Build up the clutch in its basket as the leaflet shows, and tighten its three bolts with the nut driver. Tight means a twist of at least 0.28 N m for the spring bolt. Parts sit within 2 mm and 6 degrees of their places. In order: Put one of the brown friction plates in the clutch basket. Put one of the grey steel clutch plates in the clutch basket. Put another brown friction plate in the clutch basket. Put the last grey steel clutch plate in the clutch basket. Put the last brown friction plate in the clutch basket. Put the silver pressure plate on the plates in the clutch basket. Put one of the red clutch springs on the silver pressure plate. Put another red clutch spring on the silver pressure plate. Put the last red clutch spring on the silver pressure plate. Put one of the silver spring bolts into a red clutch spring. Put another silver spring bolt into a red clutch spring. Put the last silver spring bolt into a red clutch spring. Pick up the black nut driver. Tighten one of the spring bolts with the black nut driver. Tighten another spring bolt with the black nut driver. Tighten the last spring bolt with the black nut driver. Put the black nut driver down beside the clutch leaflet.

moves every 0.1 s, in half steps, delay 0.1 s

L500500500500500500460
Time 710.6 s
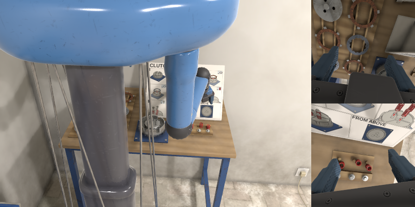C534 R561701543513593534593477528094e524661451 L455666589500600500600500493094e434633516

L492504490506498498460
L481506471514492496460
L465510449522488495500
L454514433526484493460
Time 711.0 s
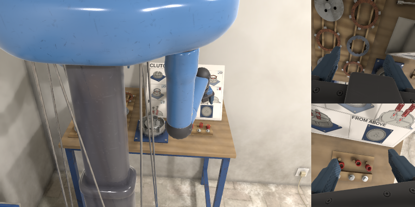C534 R561701544513593534593477528094e524661451 L452668585502600508600499497080e432638512

L448516422524482491460
L446516420522482493500
L448520422516482494500
L448522422510482494500
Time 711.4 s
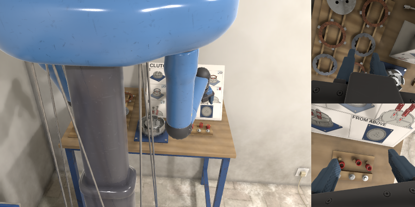C534 R561700543513593534593477528094e524661451 L441671568505596526599492510033e423654488

L448528422502482496500
L448534420496484498500
L450540421490484498500
L452546423486484500500
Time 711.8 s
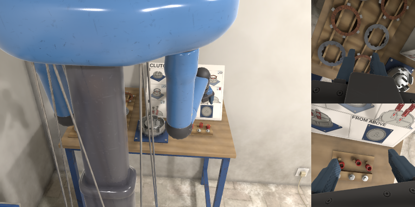C534 R561701544513593534593477528094e524661451 L429678551505596528597489522033e417660467

L452552425482484501500
L454558427480484501500
L458562429478486501500
L460564431476486501500
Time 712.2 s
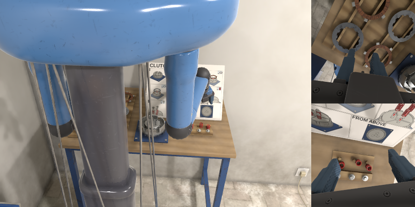C534 R561701543513593534593477528094e524661451 L419690534502599515593493535033e415661452

L466554443478488501500
L475540459484492502500
L485522476490496502500
L494508492
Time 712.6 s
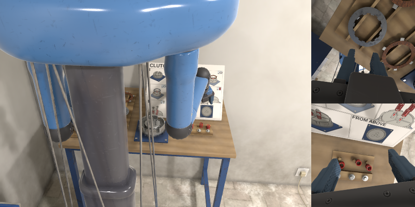C534 R561701543513593534593477528094e524661451 L412701523501600501590499543033e415661445

hold
hold
hold
hold
B500499498
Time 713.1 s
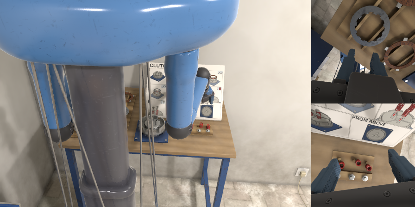C534 R561701544513593534593477528094e524661451 L412701522500600500590500543033e415661445

B499496489
B496491474
B494486457
R506500496 B492481445
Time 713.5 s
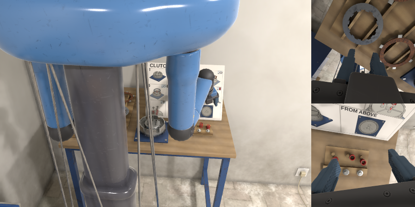C534 R569700537516593533594476523094e527661448 L419702524501600500592499538033e417661446

B491479437
B490478435
B491480439
B492483449
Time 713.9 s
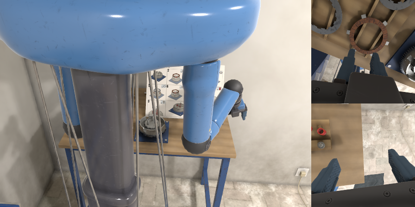C534 R598701510521593529597477504094e538661432 L448701526500600500598500520033e430661450

B494488462
B497493478
hold
hold
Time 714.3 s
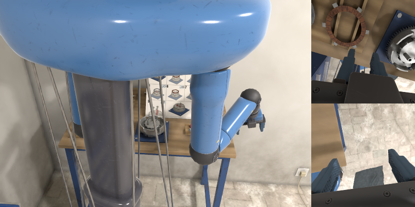C534 R610700494524593528597477495094e543661420 L462701525500600500600500510033e438661451

hold
hold
hold
hold
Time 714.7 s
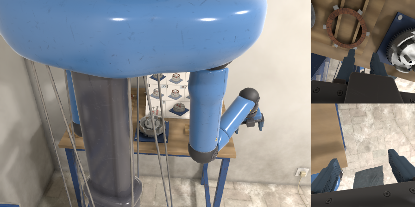C534 R609700495524593527597477495094e543661420 L461701526500600500599500510033e438661451

L502516506
L500536516500498500500
L499544518
L500548514500498500500
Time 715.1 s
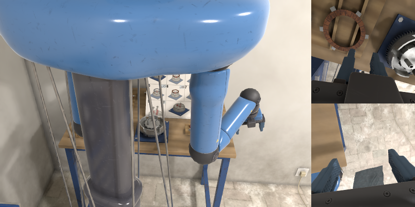C534 R609700495524593527597477495094e543661420 L462706527500600500599500511033e438661452

L500550508
L500550504
L500548502
L500548502502498500500
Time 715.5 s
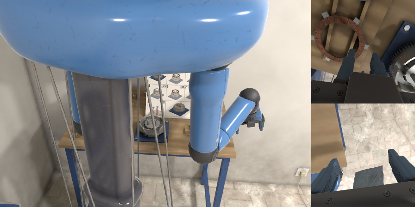C534 R609700495524593527597477495094e543661420 L462718529500600500599500512033e439661453

L500544502
L500538502500500500500
L500522502
L500506500
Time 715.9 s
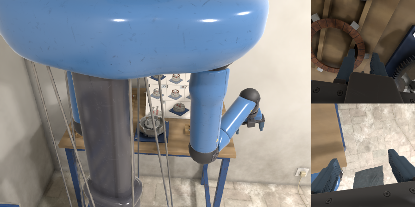C534 R609700495524593527597477495094e543661420 L462727530500600500599500512033e439661453

hold
L500498498500500500467
hold
hold
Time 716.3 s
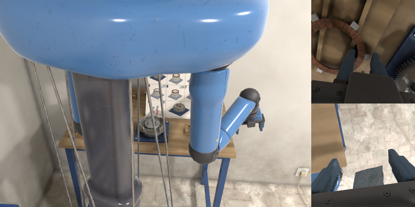C534 R609700495524593527597477495094e543661420 L462727530500600500599500512033e439661453

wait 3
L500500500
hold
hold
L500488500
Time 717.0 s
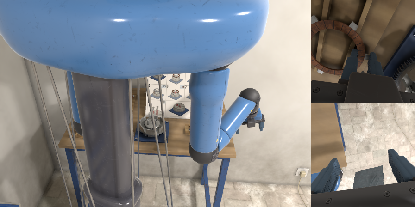C534 R609700495524593527597477495094e543661420 L462727530500600500599500512023e439661453

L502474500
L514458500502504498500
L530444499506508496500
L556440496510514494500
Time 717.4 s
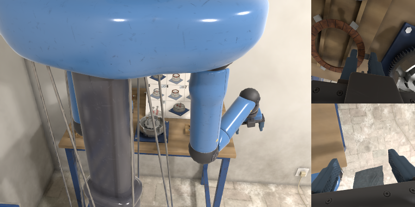C534 R609701495524593527597477495094e543661420 L464720530501600502599499510024e439661453

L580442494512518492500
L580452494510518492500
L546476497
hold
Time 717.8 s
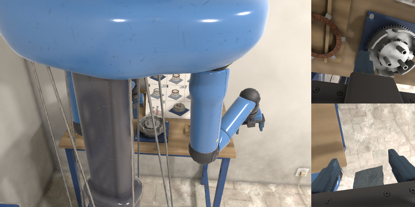C534 R609700495524593527597477495094e543661420 L479708529506599509600494498000e437661453

hold
hold
L480502497504494498532
L458508497506488498500
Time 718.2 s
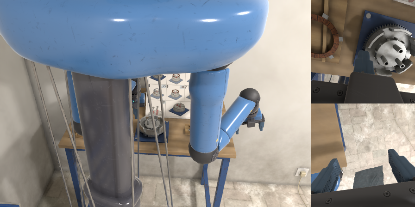C534 R609700495524593527597477495094e543661420 L479709529507599509600493498000e438661454

L436520492496484504500
L430528490484482510500
L448532492482486509500
L474530497488492508500
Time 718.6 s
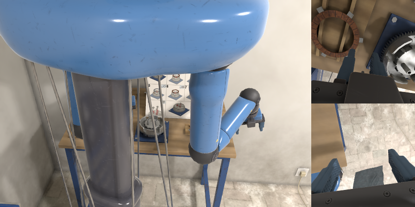C534 R609700495524593527597477495094e543661420 L466713527503600504599497511032e437660449

L492518498
L500506498498500502500
hold
hold
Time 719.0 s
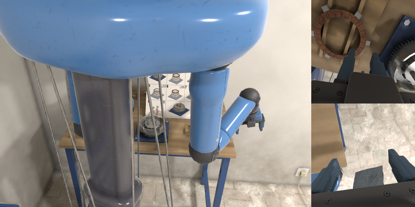C534 R609701495524593527597477495094e543661420 L464717527500600500599500513032e438661451

L498518512
L497536524
L497546520
L500544510
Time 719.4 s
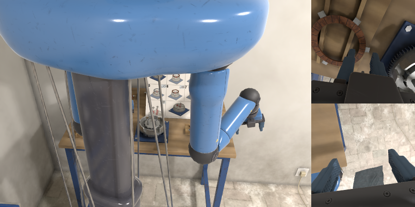C534 R609700495524593527597477495094e543661420 L463722530500600500599500513032e439661453

L500526502
L500506498502500498500
hold
L500498500500500500468
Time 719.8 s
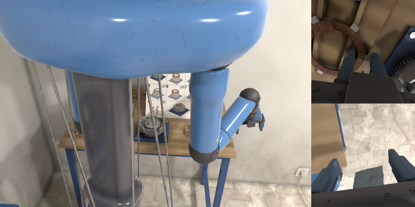C534 R609701495524593527597477495094e543661420 L463727530500600500599500513032e439661454

hold
hold
hold
hold
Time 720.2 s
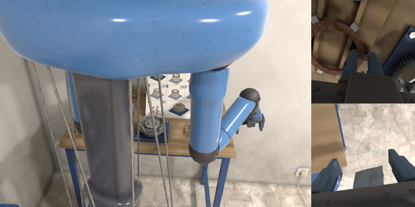C534 R609701495524593527597477495094e543661420 L463727531500600500599500513023e439661455

hold
L500490498
L502476500
L512458502502500498500
L528444501506502496500
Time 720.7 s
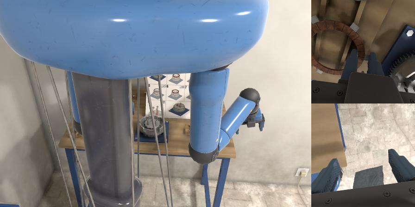C534 R609700495524593527597477495094e543661420 L464723531500600500599499513023e439661454

L554438500510506492500
L578438500512510490500
L588444497512516490500
L592452493508522492500
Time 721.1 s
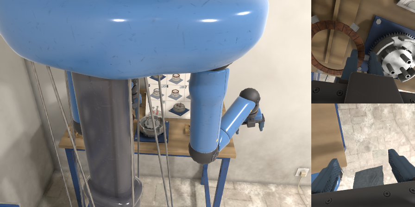C534 R609700495524593527597477495094e543661420 L477710530506599509600493507023e438661454

L596466487502520498500
L598482485494516506500
L598498489488510510500
L594510493486504510500
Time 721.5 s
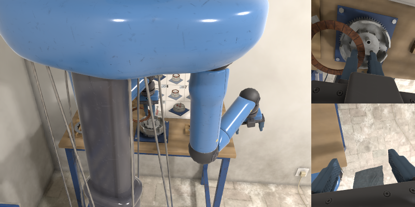C534 R609700495524593527597477495094e543661420 L499704528506600507600494493023e443661462

L568520494490500508500
L540524497494498506500
L516516498
hold
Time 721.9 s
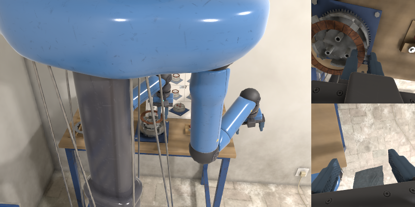C534 R609701495524593527597477495094e543661420 L512708527500600501600500493023e453659472

L498500498
hold
L500502500
L500512500
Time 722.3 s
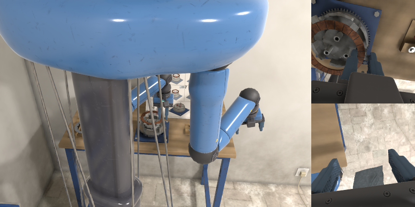C534 R609700495524593527597477495094e543661420 L512708527501600501600499493023e454659472

L500522502
L500526502
L500526500
L500526498
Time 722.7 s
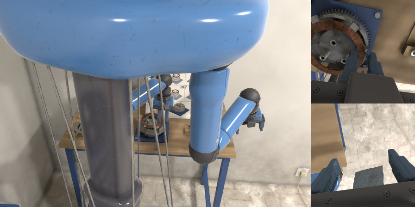C534 R609701495524593527597477495094e543661420 L512713527501600500600499493023e454659472

L500524498498500500510
L500514500498500500506
hold
hold
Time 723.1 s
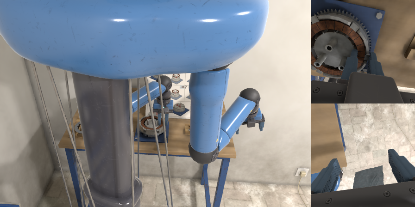C534 R609701495524593527597477495094e543661420 L512717527501600499600499493023e454659472

hold
hold
hold
hold
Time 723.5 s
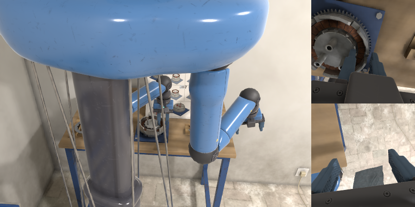C534 R609700495524593527597477495094e543661420 L512717527501600500600499493029e454659472

L500468500
L496436504502498500500
L481436517508484494500
L465450537514468488496
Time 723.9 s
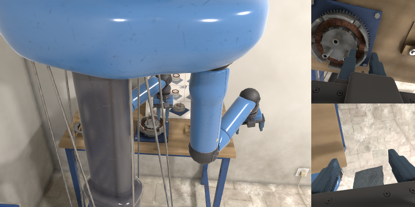C534 R609701495524593527597477495094e543661420 L511708528501600501600499495029e454659472

L444470556518452485500
L428488570521442481500
L422496576519436479500
L422500578515436480500
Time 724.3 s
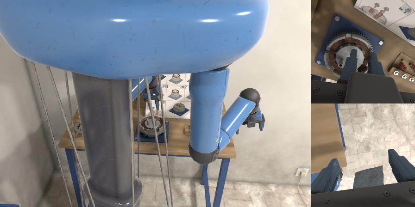C534 R609700495524593527597477495094e543661420 L498703541511598517593484532025e447661468

L422506576506436484500
L422508572500436486500
L422510570494438490500
L422514568488438492500
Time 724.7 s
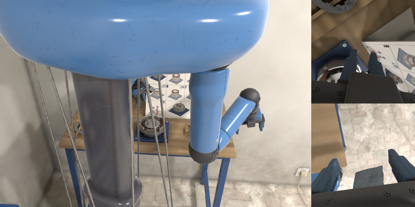C534 R609700495524593527597477495094e543661420 L481704557512596526565472571025e444661467

L420518566480438495500
L420524564474438499500
L422530560470440503500
L428538552470444505500
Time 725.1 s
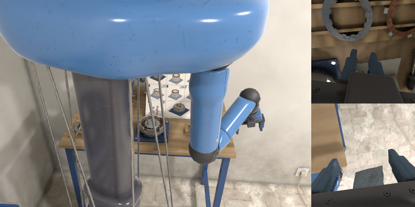C534 R609700495524593527597477495094e543661420 L464709571505599514524485596025e446658482

L451538537480460505500
L473534519488478504500
L488520506
hold
